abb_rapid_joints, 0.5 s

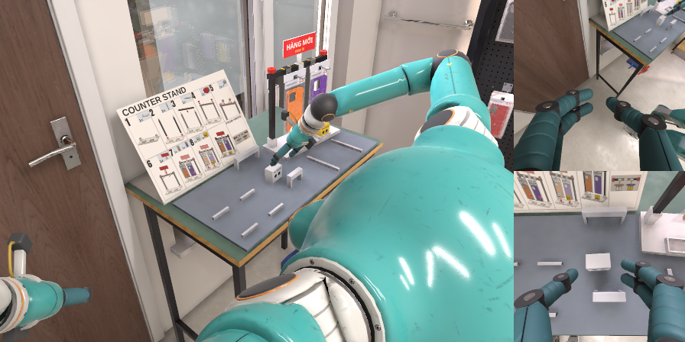R joints 60 91 -62 118 -123 50 -33, 511 -366 103, 56 1 -83, 3 -100 1, 61, tips 0 -40 145, 12 39 146, -12 39 146. L joints 61 127 -61 131 -40 31 -134, 383 334 245, 48 -47 -74, -70 -71 0, 18, tips 0 18 145, 12 -17 147, -12 -16 147. Torso joints 467. Base. Camera -94 421 713, 56 -62 -55, -76 -65 -3
T_ROB_R: MoveAbsJ [60.2,90.6,-62.3,117.8,-123.3,49.8,-33.4], vmax, fine, tool0;
T_ROB_R: g_MoveTo 61.1;
T_ROB_R: Set_thumb [0.0,-39.6,145.3];
T_ROB_R: Set_index [11.5,38.6,146.0];
T_ROB_R: Set_middle [-11.5,38.8,146.1];
T_ROB_L: MoveAbsJ [61.0,127.2,-60.7,130.6,-39.8,31.0,-134.1], vmax, fine, tool0;
T_ROB_L: g_MoveTo 17.6;
T_ROB_L: Set_thumb [0.0,18.1,145.0];
T_ROB_L: Set_index [11.5,-16.8,146.6];
T_ROB_L: Set_middle [-11.5,-16.5,146.9];
Set_torso [466.9];
Set_base [0.0,0.0,0.0];

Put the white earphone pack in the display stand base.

T_ROB_R: MoveAbsJ [57.9,86.1,-63.2,113.1,-127.1,47.1,-33.5], vmax, fine, tool0;
T_ROB_R: g_MoveTo 61.6;
T_ROB_R: Set_thumb [0.0,-38.9,145.3];
T_ROB_R: Set_index [11.5,38.4,146.0];
T_ROB_R: Set_middle [-11.5,38.6,146.1];
T_ROB_L: MoveAbsJ [61.1,127.2,-60.8,130.6,-39.7,31.0,-134.2], vmax, fine, tool0;
T_ROB_L: g_MoveTo 17.4;
T_ROB_L: Set_thumb [0.0,17.9,145.1];
T_ROB_L: Set_index [11.5,-16.2,146.5];
T_ROB_L: Set_middle [-11.5,-16.6,146.9];
Set_base [0.0,-0.1,0.0];
